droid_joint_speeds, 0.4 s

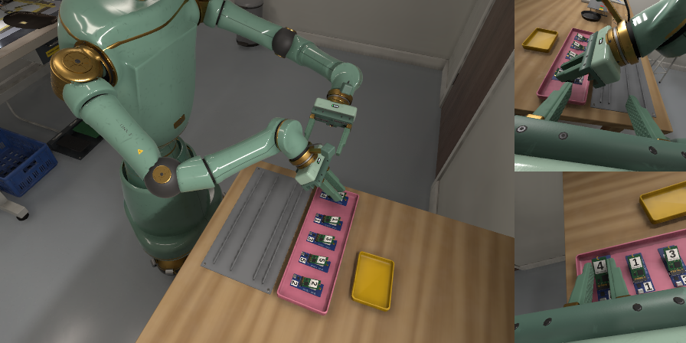R joints 74 18 -63 80 45 -82 -104, 726 -90 57, 74 5 -67, 6 -100 -1, 21. L joints 80 20 -60 63 -87 72 -83, 645 -6 114, 4 -89 -46, -100 -4 -1, 81. Torso joints 219. Camera 785 -662 732, -30 60 -74, 89 45 0

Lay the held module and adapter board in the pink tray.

[0.00, -0.02, -0.02, -0.07, -0.02, 0.09, -0.05, 0.91, 0.01, 0.05, 0.01, 0.02, 0.01, 0.04, -0.02, 0.26, 0.000]
